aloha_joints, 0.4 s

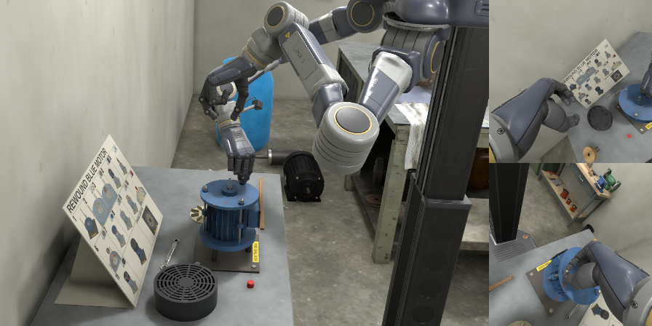R joints 35 61 -103 76 102 -65 -87, 396 -60 207, 0 0 -100, -50 87 0, 0, tips 17 37 125, 16 58 126, 7 45 69, -10 43 62, -22 41 56. L joints 54 74 -70 123 55 -91 48, 443 165 472, 2 1 -100, -98 17 -2, 26, tips 15 -27 124, 24 -67 125, 7 -67 125, -10 -40 66, -21 -39 59. Torso joints 820. Base. Camera 406 1308 898, -1 -90 -43, -100 -2 5
[0.942, 1.283, -1.228, 2.154, 0.961, -1.596, 0.840, 0.27, 0.015, -0.027, 0.124, 0.024, -0.067, 0.125, 0.007, -0.067, 0.125, -0.010, -0.040, 0.066, -0.021, -0.039, 0.059, 0.619, 1.061, -1.794, 1.330, 1.787, -1.128, -1.512, 0.00, 0.017, 0.037, 0.125, 0.016, 0.058, 0.126, 0.007, 0.045, 0.069, -0.010, 0.043, 0.062, -0.022, 0.041, 0.056, 0.820, 0.000, 0.000, 0.000]

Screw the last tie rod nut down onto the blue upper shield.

[0.942, 1.283, -1.228, 2.154, 0.962, -1.597, 0.840, 0.27, 0.015, -0.027, 0.124, 0.024, -0.067, 0.125, 0.007, -0.067, 0.125, -0.010, -0.040, 0.066, -0.021, -0.039, 0.059, 0.620, 1.060, -1.795, 1.330, 1.786, -1.127, -1.512, 0.05, 0.008, 0.034, 0.124, 0.023, 0.061, 0.126, 0.007, 0.045, 0.069, -0.010, 0.043, 0.062, -0.022, 0.041, 0.056, 0.820, 0.000, 0.000, 0.000]
